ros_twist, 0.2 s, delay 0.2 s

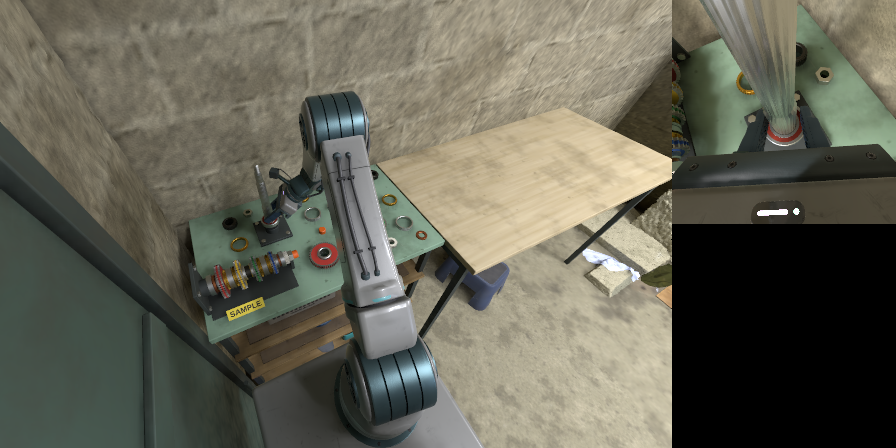R 648 53 81, 28 65 -70, 92 -39 0, 38. Camera -6 117 747, 60 -28 -75, -42 -91 0

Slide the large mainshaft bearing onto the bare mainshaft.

twist: {linear: {x: 0.000, y: 0.000, z: -0.040}, angular: {x: 0.00, y: 0.00, z: 0.00}}
gripper: {position: 0.038}
